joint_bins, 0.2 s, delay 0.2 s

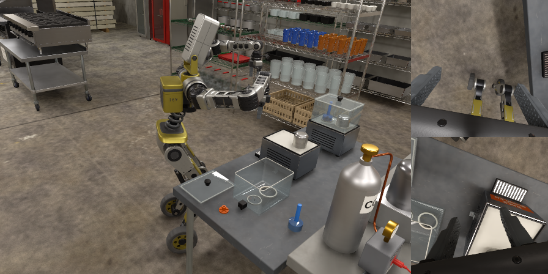R joints 114 56 -99 114 -73 95 -93, 387 -227 311, 0 0 -100, 50 87 0, 60. L joints 120 33 -107 73 114 -97 38, 513 206 380, 0 0 -100, 0 -100 0, 110. Torso joints 366. Base. Camera -296 -1702 998, 22 86 -47, 97 -23 4

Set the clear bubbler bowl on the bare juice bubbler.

124 142 122 127 118 126 143 138 128 128 128 128 128 128 128 255 128 128 128 128
